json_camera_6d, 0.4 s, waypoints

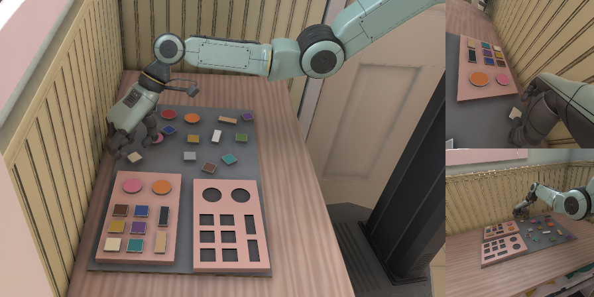R -216 8 980, -10 75 65, -70 41 -58, 26, tips 22 25 129, 22 88 130, 8 53 89, -13 48 79. Camera 706, 9 -75 -65
{"arm": {"position": [-0.216, 0.008, 0.980], "rotation": [0.707, 0.513, -0.486, -0.700, 0.413, -0.582], "gripper": 0.026, "thumb": [0.022, 0.025, 0.129], "index": [0.022, 0.088, 0.130], "middle": [0.008, 0.053, 0.089], "ring": [-0.013, 0.048, 0.079]}}

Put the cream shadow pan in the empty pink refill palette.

{"arm": {"position": [-0.216, 0.009, 0.986], "rotation": [0.709, 0.512, -0.484, -0.698, 0.418, -0.581], "gripper": 0.026, "thumb": [0.021, 0.025, 0.129], "index": [0.022, 0.087, 0.130], "middle": [0.008, 0.052, 0.089], "ring": [-0.013, 0.048, 0.079]}}
